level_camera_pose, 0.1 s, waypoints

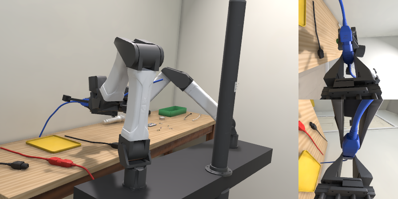R -235 229 1262, -82 -12 -56, 2 -98 18, 29. L -187 225 1237, 11 18 98, 2 -98 18, 29. Camera 439, 1 15 99, 100 -7 0
R441557565418488444502402518029 L453556559511518598502402518029

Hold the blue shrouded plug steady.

R443557566416489446501402518019 L454556560511518598503402518019
